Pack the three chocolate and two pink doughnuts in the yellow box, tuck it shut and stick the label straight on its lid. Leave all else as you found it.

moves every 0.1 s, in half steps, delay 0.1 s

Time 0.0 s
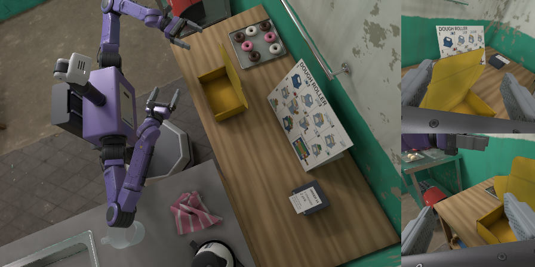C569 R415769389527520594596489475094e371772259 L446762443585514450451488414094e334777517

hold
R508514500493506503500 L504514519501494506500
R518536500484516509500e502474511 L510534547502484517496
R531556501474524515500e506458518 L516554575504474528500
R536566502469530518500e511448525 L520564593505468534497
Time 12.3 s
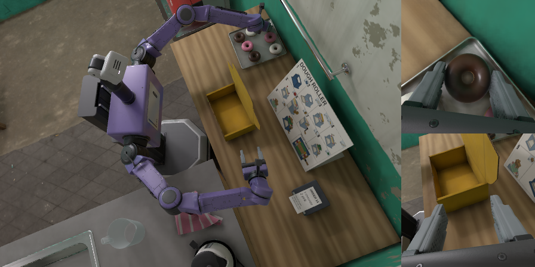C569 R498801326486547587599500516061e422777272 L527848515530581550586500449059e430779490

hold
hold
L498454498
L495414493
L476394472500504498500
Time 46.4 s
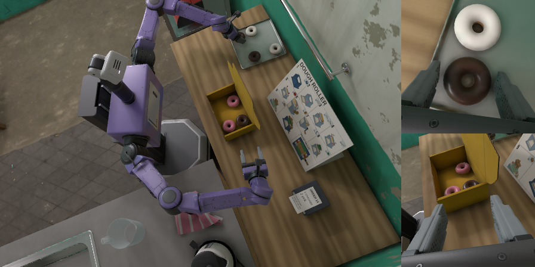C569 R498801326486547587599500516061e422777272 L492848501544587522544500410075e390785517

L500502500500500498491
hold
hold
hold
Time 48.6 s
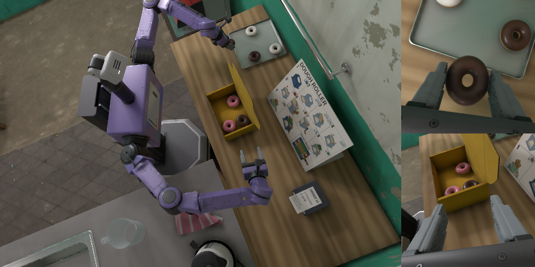C569 R498801326486547587599500516061e422777272 L476827473538590519542501409057e390776515

L431478363493504513500
L439482361493504513500
L448486361493504513500
L460492362493504513500
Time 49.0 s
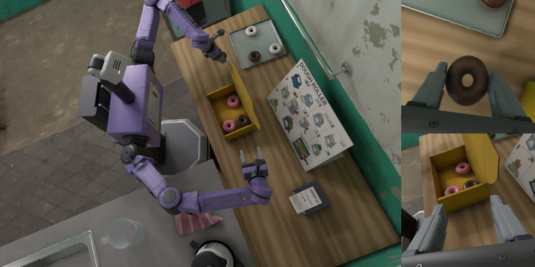C569 R498801326486547587599500516061e422777272 L466823452533593515541501409057e398764509

L472496362493504513500
L485500361493504511500
L495504361493502511500
L504510357493504511500
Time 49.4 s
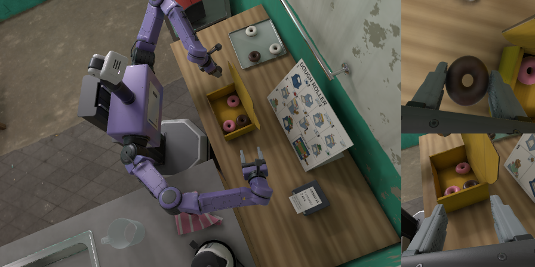C569 R498801326486547587599500516061e422777272 L461822431527595513539501408057e410755496

L511514355493504511500
L515516352493504513500
L516516356493504511500
L510512392494502509500
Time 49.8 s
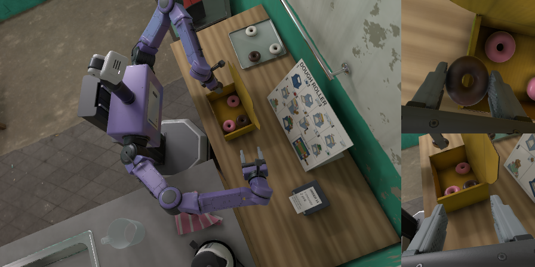C569 R498801326486547587599500516061e422777272 L463823412523597510538501407057e421752483

hold
hold
hold
hold
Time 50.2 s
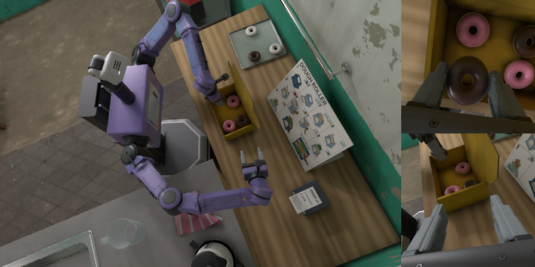C569 R498801325486547587599500516061e422777272 L464825398519598508537501407057e428752472

hold
L500538498
L500576500
L500608502
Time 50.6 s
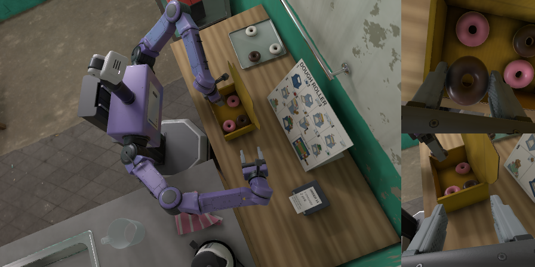C569 R498801326486547587599500516061e422777272 L464825398519598508537500407056e428752472

L500612502498500498500
L500598502
L498580500
L498550500
